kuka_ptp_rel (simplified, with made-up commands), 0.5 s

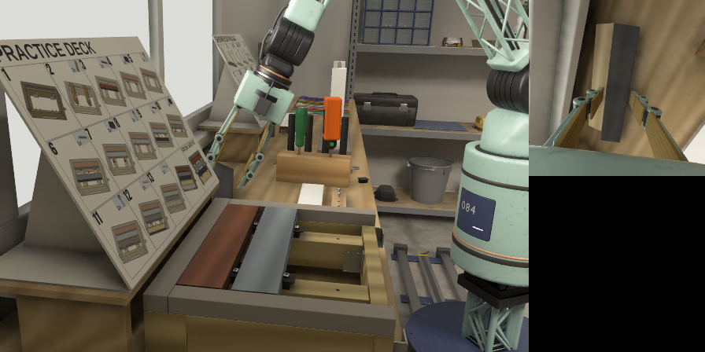R joints 6 35 120 -78 5 -1, 810 -115 54, 39 -13 -91, -87 28 -41, 67. Torso joints 17. Base. Camera 1155 1000 388, -35 -89 -28, -93 36 3

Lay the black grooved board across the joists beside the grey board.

PTP_REL {A1 0.09, A2 1.15, A3 -0.49, A4 -7.41, A5 -0.10, A6 7.36}
